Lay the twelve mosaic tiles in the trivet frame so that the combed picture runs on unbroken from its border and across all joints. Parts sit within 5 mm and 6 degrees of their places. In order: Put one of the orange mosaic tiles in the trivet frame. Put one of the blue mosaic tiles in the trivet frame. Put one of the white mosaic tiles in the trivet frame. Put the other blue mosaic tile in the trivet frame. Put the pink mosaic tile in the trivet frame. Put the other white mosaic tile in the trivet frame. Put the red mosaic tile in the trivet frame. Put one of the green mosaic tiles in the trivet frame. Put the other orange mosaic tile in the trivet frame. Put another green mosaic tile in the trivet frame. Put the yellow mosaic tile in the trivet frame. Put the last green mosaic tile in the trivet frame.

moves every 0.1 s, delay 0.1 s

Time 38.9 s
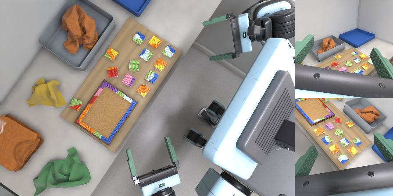C586 R552668309413549494469457585110e617707351 L502650227472508596593525525110e518685108

hold
B501502500
B502505500
B504511500
B505517501
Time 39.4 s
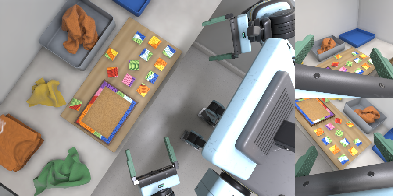C586 R551668309413549493469457585110e617707350 L501650226472508596593525525110e517685107

B507522501
B509526501
B511530501
B511533501
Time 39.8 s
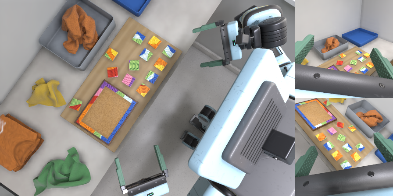C586 R543668302413549493469457585110e609707345 L493650220472508596593525526110e510685102

B512535501
B512536501
B512536501
B512536501
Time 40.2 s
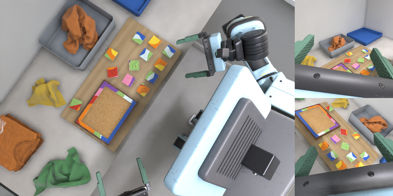C586 R529668293413549493469457584110e596707336 L480650210471508596593525526110e497685092

B512535501
B512533501
B511530501
B509526501
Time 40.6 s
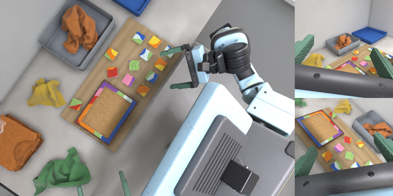C586 R516668283413549493468457584110e582707326 L467650200471508595593525526110e485685082

B507522500
B505517500
B504512500
B502506500
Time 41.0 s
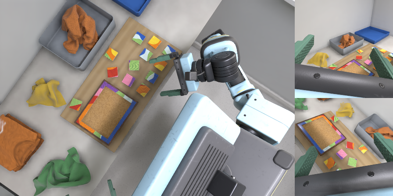C586 R508668277413549493468457584110e574707320 L459650194471507595593525526110e476685076

hold
hold
hold
hold
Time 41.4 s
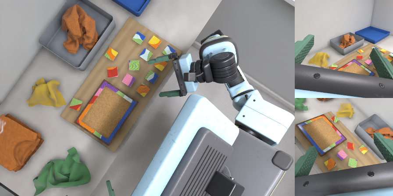C586 R508668277413549493468457584110e573707319 L459650194471508595593525526110e475685075

hold
R500506506499498499460e515504504
R501514513497496497460e528509506
R502521521495494496460e533518503
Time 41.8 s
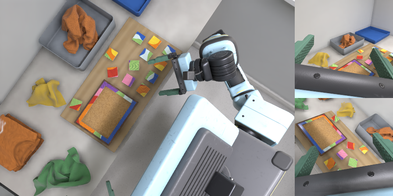C586 R508670279414550491466458584099e575707320 L459650194471507595593525526110e475685075

R501527526494492495468
R500533530495491494500
R501536534495492494500
R502538536495492494500
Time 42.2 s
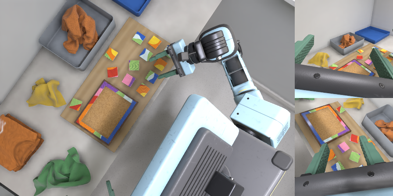C586 R508682290420555477453468582060e588716319 L459650194471508595593525526110e475685075

R501538536495492493500
R501539535495492493500e511514493
R501539535496492493500
R501540535496492493500
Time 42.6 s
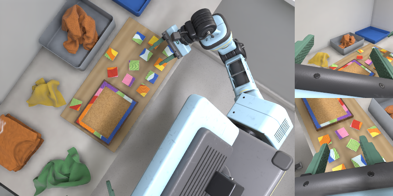C586 R509699306429560462441479578060e597724316 L459650194471508595593525526110e475685075

R502541535497492493500
R501543535497492493500
R501544535497492492500
R501542532497492492500e493490505
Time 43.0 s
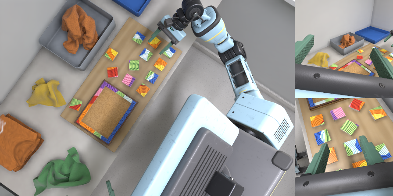C586 R510717321441564451430490571060e598725316 L459650194471508595593525526110e475685075

R501538528498493493500e491488506
R501532521499495495500
R501526513499496496500
R501515506
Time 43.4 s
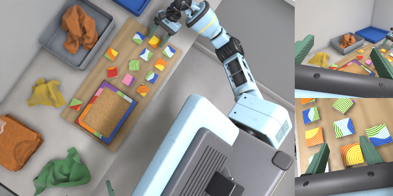C586 R511732332452567443423499563060e594722317 L459650194471508595593525526110e475685075

R500505502
hold
hold
R498509502500499500500
R497518504
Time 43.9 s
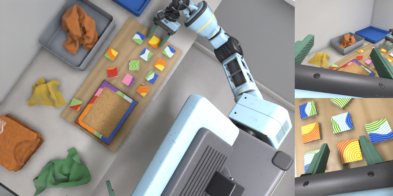C586 R511735333453567442422500563060e593722317 L459650194471508595593525526110e475685075

R497518503500499500500
R499511501
hold
R500501500
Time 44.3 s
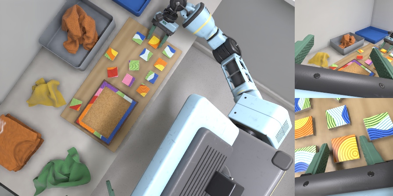C586 R510741334454567441421500561060e591723316 L459650194471508595593525526110e475685075

hold
hold
R500500500500500500484
hold
hold
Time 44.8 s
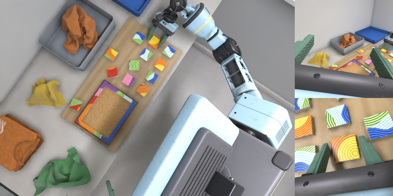C586 R510741334454567442421500561050e591723316 L459650194471508595593525526110e475685075

hold
R500496500500501500500
R500489500500503500493
R497485497500507500504
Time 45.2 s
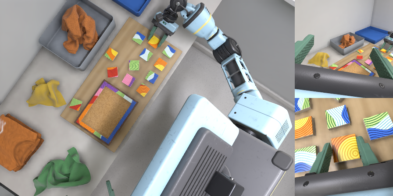C586 R510740334454567442422500562049e592723316 L459650194471508595593525526110e475685075

R493486492500510500500
R487488485500513500500
R481490477500515500500
R474492470500516500500e502515491
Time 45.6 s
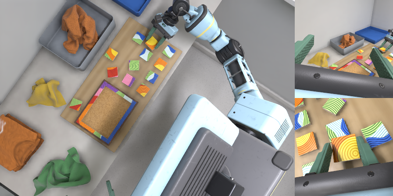C586 R506734329445568451433500574049e595724316 L459650194471508595593525526110e475685075

R469493464500516501500e495516490
R467494461500516501500e491515490
R467495460500516501500e487513489
R467496460500517501500e481512488
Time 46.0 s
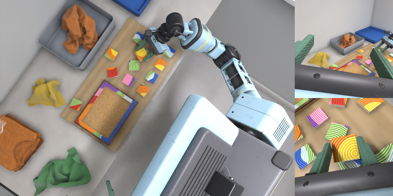C586 R492732314435568465453500588049e594730312 L459650194471508595593525526110e475685075

R467497460500517500500e477512487
R467498460500516500500e471511485
R467497461500516501500
R467498461500516501500
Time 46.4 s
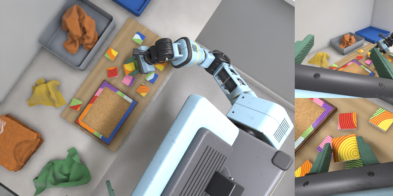C586 R478731297428568482475500597049e584735307 L459650194471508595593525526110e475685075

R467499461500516500500
R467499461500517500500
R468499461500517501500
R468500461500516501500
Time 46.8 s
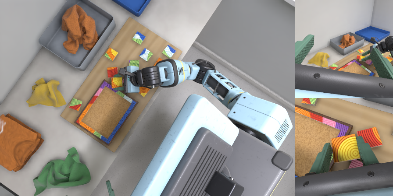C586 R463730281426567500500500600049e567738297 L459650194471508595593525526110e475685075

R467501461500516500500e459490474
R467501461500516500500e459479482
R468502462500516500500e459469487
R468503461500516500500e457460487
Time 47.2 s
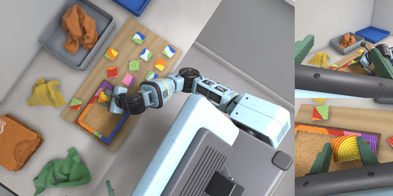C586 R449731264428567518524500597049e550735286 L459650194471508595593525526110e475685075

R468503462500516500500e457457480
R470504464499516500500e460461470
R474504468499515500500e466468463
R479505475500513500500e475475465
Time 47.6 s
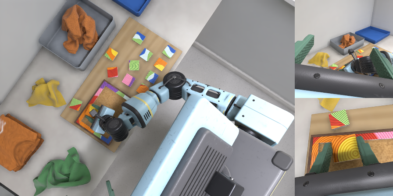C586 R435732248435567534546500589049e532718277 L459650194471508595593525526110e475685075

R485507482500510500500e483481472
R492506490499506500500e491488485
R497503496
hold
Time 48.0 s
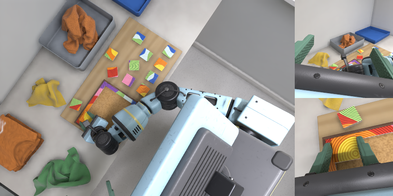C586 R429735242439567543557500582049e523709266 L459650194471508595593525526110e475685075

hold
hold
hold
R503504497500499500500
R505508496500498500500e502500505
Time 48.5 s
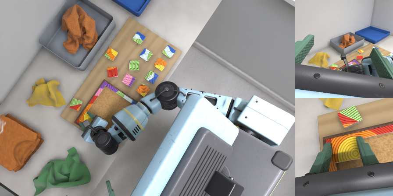C586 R429735241439568542557500582049e523709265 L459650194471508595593525526110e475685075

R504510497e501498505
R501509499e500497503
R499508499e499497501
R498504500e498495500
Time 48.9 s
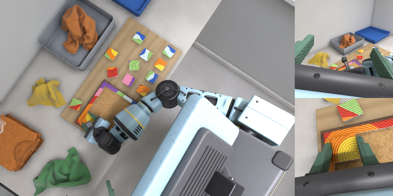C586 R431739240439567541556500583049e524709267 L459650194471508595593525526110e475685075

Re499496500
hold
hold
hold
R500500500500500500511
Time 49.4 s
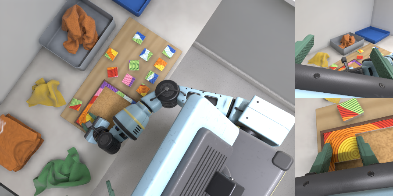C586 R430739240439567541556500583049e523707267 L459650194471508595593525526110e475685075

hold
hold
hold
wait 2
R500494500500502500500e497491500
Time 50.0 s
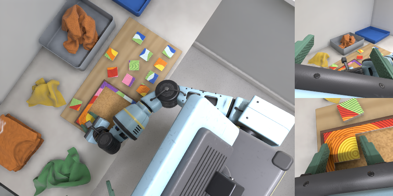C586 R430739240439567541556500583060e523707267 L459650194471508595593525526110e475685075

R500487501500505500500e494482498
R504485505500510500500e493479496
R509488511500514499500e494480496
R515490519500517499500e497480503
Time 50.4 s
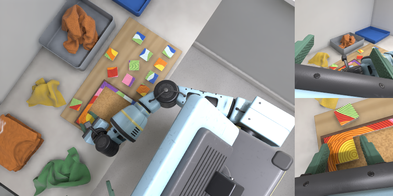C586 R431735241443567547564500577060e521701267 L459650194471508595593525526110e475685075

R522492527500519499500e499480510
R527494533499519500500e502477519
R531496537499519500500e504474523
R533497539499520499500e507472525
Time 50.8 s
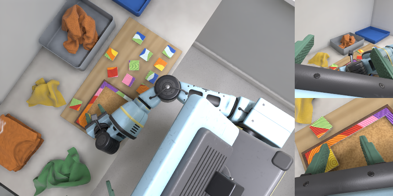C586 R441731253458568560582501557060e521693271 L459650194471507595593525526110e475685075

R533498538499520499500e508476523
R532498538499520499500e509478521
R533499538499519499500e510476520
R533500539499519499500e511471518
